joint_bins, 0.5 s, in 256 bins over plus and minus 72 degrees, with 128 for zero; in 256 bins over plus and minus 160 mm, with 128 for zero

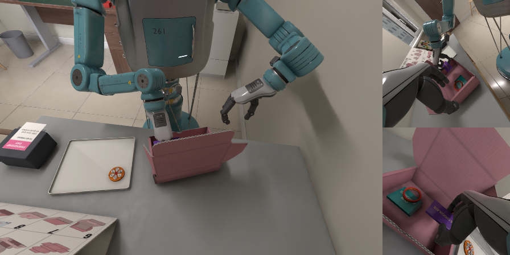R joints 42 19 -48 106 10 -89 49, 516 -87 825, -1 0 -100, 100 2 -1, 22, tips 17 21 107, 17 71 107, 6 44 62. L joints 70 35 -52 85 92 -82 -55, 531 140 936, 7 -2 -100, 7 100 -1, 52, tips 16 -14 124, 21 -81 126, 4 -80 125. Torso joints 273. Base. Camera 854 -110 1333, -61 19 -77, 24 97 5

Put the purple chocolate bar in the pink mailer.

128 126 127 125 126 129 129 18 127 128 128 128 128 128 128 129 128 128 128 128 128 128 128 128 138 128 128 128 128 128 128 128 128 128 128 128 128 128
